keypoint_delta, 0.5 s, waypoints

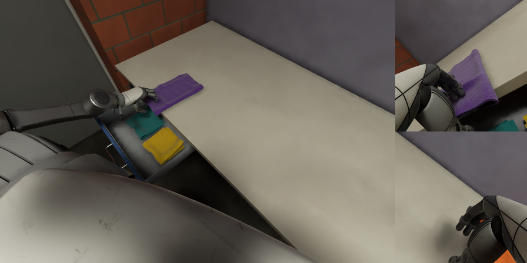R 670 428 -27, 0 100 0, 76 0 65, 46, tips 14 20 134, 25 82 135, 6 82 135, -11 82 131. L -229 601 520, 23 94 24, -62 34 -71, 54, tips 13 -18 134, 25 -89 135, 7 -88 135, -11 -84 131. Base. Head 25 58. Camera 1431, 0 85 53, 100 0 0

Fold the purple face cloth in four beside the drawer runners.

R500500500504500503496500498t500501500i500499500m500499500r500499500 L474530480547487556539441543t500503500i500501500m500500500r500498500 B500500500 E500500
